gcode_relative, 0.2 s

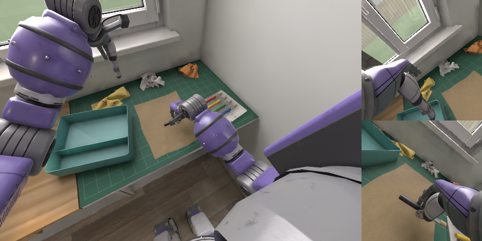R 444 -159 53, 0 0 -100, 100 7 0, 11, tips 15 33 124, 24 59 125, 6 59 125, -10 42 56. L 581 11 307, 0 0 -100, -100 0 0, 96, tips 15 12 123, 21 -106 124, 4 -106 125, -13 -107 122. Base. Head -23 56. Camera 94 -28 601, 51 -22 -83, -40 -92 0

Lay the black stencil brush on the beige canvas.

T1 G91 G1 X6.8 Y26.2 Z-3.1 A0.1 B0.1 C-1.1 S0.0
